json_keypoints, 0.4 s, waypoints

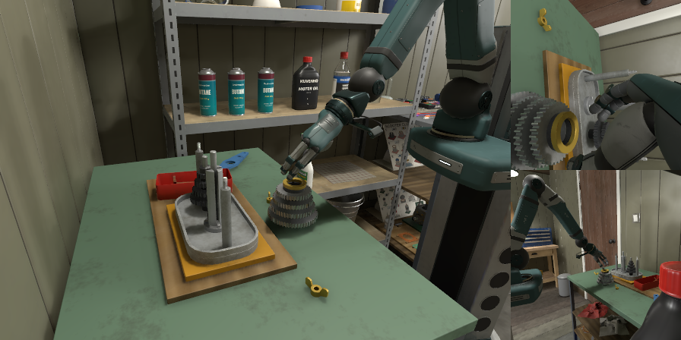R 549 143 918, 45 -29 -85, 64 77 8, 61, tips 15 9 125, 24 84 125, 7 84 125. Camera 716 764 1176, -11 -92 -38, -99 12 1
{"arm": {"points": [495.2, 177.4, 1020.0, 523.2, 112.2, 915.2, 574.4, 174.2, 921.3], "thumb": [15.3, 8.7, 124.5], "index": [24.0, 84.5, 125.0], "middle": [6.6, 84.2, 125.4]}}

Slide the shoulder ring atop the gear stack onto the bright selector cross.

{"arm": {"points": [493.8, 177.8, 990.0, 521.8, 112.7, 885.1, 572.9, 174.7, 891.3], "thumb": [15.4, 8.3, 124.3], "index": [24.0, 84.3, 125.0], "middle": [6.6, 85.0, 125.4]}}
